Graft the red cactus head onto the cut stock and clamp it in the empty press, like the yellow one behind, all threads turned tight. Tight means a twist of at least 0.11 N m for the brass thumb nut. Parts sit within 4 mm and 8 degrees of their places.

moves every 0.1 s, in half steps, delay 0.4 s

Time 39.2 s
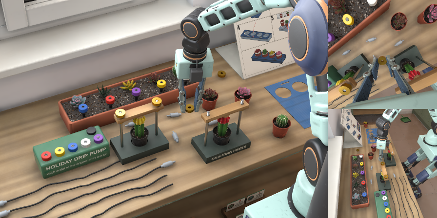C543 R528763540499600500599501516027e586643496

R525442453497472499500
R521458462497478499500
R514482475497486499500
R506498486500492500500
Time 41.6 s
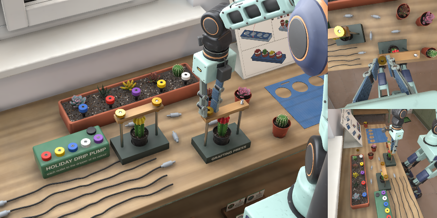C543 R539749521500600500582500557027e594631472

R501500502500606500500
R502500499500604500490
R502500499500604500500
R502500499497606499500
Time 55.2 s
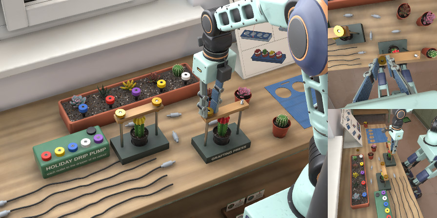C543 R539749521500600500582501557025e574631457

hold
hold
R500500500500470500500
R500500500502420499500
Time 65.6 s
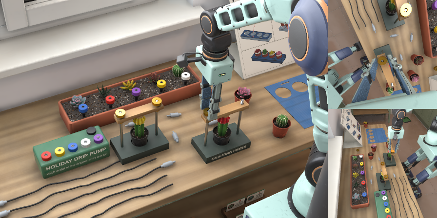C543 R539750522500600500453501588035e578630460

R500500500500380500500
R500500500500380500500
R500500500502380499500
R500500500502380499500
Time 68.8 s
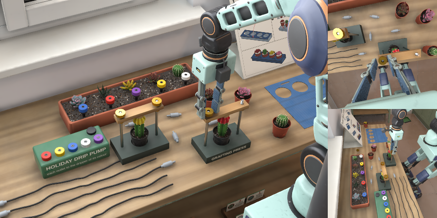C543 R539750521500600500584501554035e585630466

hold
R500500500500508500500
R500500500500548500500
R500502500500590500490
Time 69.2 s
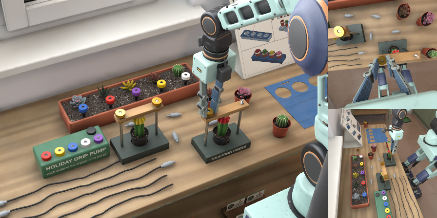C543 R539750521500600500582500557025e587630467

R500502500498610501500
R500502500498614501500
R500502500498614501500
R500502500498614501500
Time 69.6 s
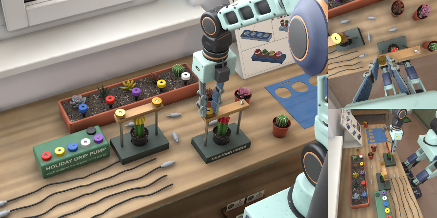C543 R539750521500600500593500536025e587630467

R500502500498614501500
R500502500498614501500
R500502500498614501500
R500502500498614501500
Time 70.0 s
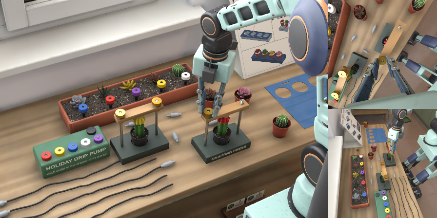C543 R539750521500600500589500454025e586630466

R500502500498614501500
R500502500498614501500
R500502500498614501500
R500502500498616501500
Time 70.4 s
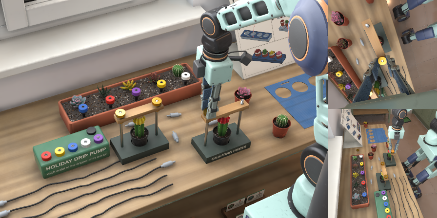C543 R539750521500600500524500403025e585630465

R500502500498614501500
R500502500498612501500
R500502500498614501500
R500502500498616501500
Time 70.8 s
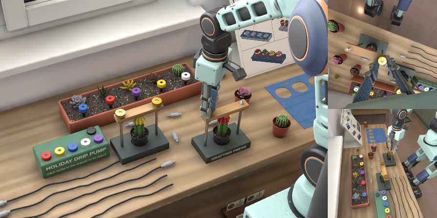C543 R539750521500600501442501418025e584630465

R500502500498616501500
R500502500499616503500
R500502500499614503500
R500502500498612501500
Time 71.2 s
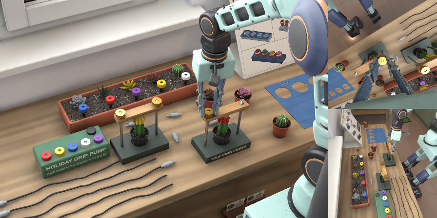C543 R539750522501600501401501489025e583630464

R500502500498614501500
R500502500500614500500
R500502500500614500500
R500502500498614501500
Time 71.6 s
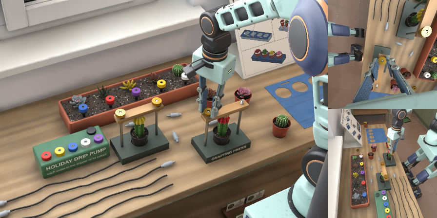C543 R539750522500600500427500568025e582630464

R500502500498614501500
R500502500498608501500
R500502500500576500500
R500500500500542500500
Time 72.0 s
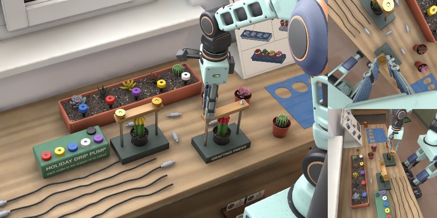C543 R539750521500600500503500600025e581630463

R500500500500528500500
R500502500500524500500
R500502500498524501500e490502494
R500502500498524501500e473504482
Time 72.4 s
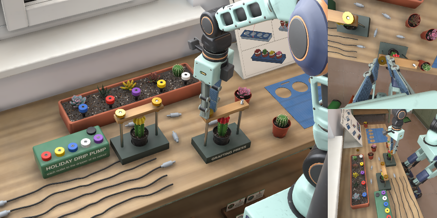C543 R539750521500600500563500577025e580630462

R500502500500524500500e459506474
R500502500500524500500e453508470
R500502500500524500500e450510469
R502504499499532498500e433520460
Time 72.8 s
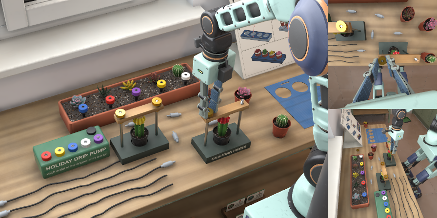C543 R539750521500600499577501564025e579630461

R502504499499546498500e406536447
R502506499499554498500e382556437
R502506499501556497500e364578437
R501504502501544497490e384578449
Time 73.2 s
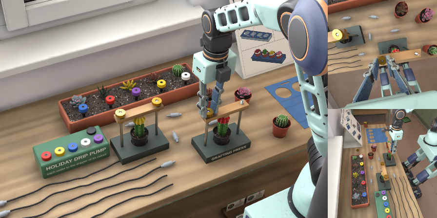C543 R539750521499600499587501549025e571632455

R501504502501522497490
R501504502
hold
hold
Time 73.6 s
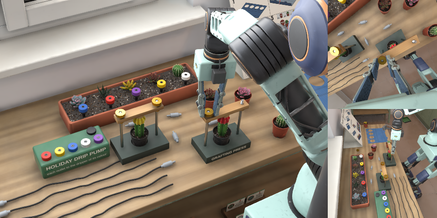C543 R539750521499600500599501513027e549642443

hold
hold
R501504502499502498510
R501504502499502498508
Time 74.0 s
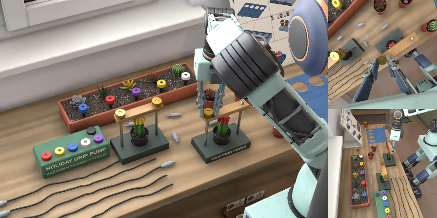C543 R539750521499600500600501508027e541647440

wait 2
R500500500500476500500e493506495
R500500500500434500500e506494499
R499498498500406500500
R500498500501396502500
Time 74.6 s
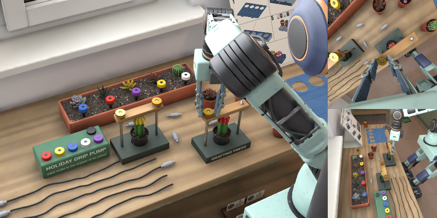C543 R539750522500600500600500507035e541648441

R500498500503418501500
R500500500502460499500
R500500500500490500483
hold
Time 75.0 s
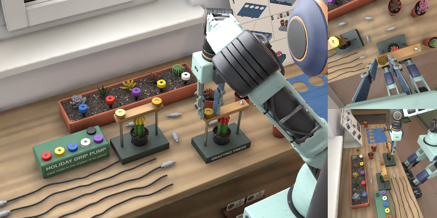C543 R539750521500600499588500547035e543646441

R500500500
R500500500
R500500500500518500500
R500500500500550500500
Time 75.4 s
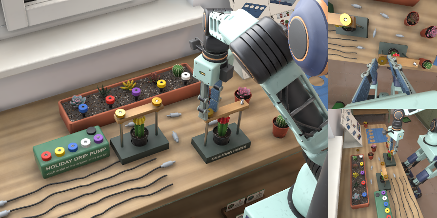C543 R539750521500600500565500576033e549642443

R500500500500556500500
R500500500500532500500
hold
hold
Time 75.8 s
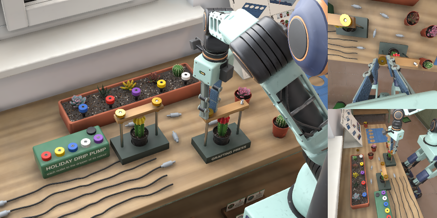C543 R539750521500600500568500573027e549642443

R500500500500500500513
hold
hold
hold
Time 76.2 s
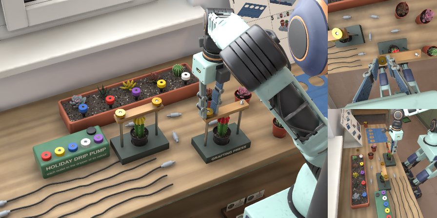C543 R539750521500600500585500553027e545645441

hold
hold
R501490502500492500500
R502478504500482500500
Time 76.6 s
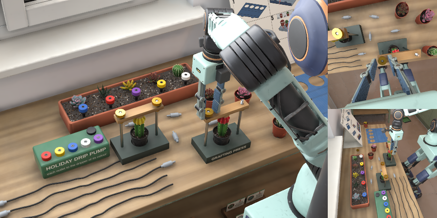C543 R539750521500600500585500553040e545645441

R504464512500468500500
R505458522500454500508
R508470538500444500500
R512488554500438500500
R517508572500436500500
